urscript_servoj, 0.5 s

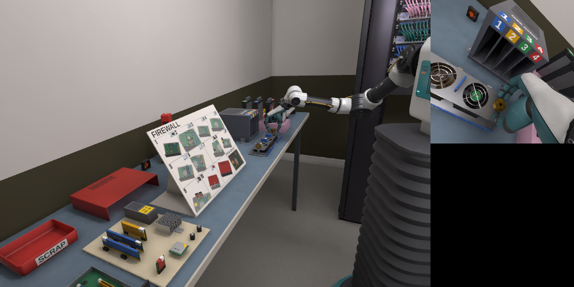R joints 13 48 90 34 -67 22, 489 -535 53, 0 0 -100, 94 -35 0, 34, tips 15 22 124, 24 71 125, 6 72 125, -10 40 66, -21 39 60. Torso joints 395. Base. Camera 563 857 479, 18 -92 -34, -98 -16 -6
servoj([0.2186, 0.8315, 1.5691, 0.6003, -1.1703, 0.3818])
rq_move(164)
set_thumb([0.015, 0.022, 0.124])
set_index([0.024, 0.071, 0.125])
set_middle([0.006, 0.072, 0.125])
set_ring([-0.010, 0.040, 0.066])
set_little([-0.021, 0.039, 0.060])
set_torso([0.395])
set_base([0.000, 0.000, 0.0000])

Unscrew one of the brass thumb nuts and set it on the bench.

servoj([0.5325, 0.4630, 1.2750, -0.2209, -1.6427, 1.2445])
rq_move(183)
set_thumb([0.015, 0.026, 0.124])
set_index([0.023, 0.067, 0.125])
set_middle([0.006, 0.068, 0.125])
set_base([0.000, 0.000, -0.0001])
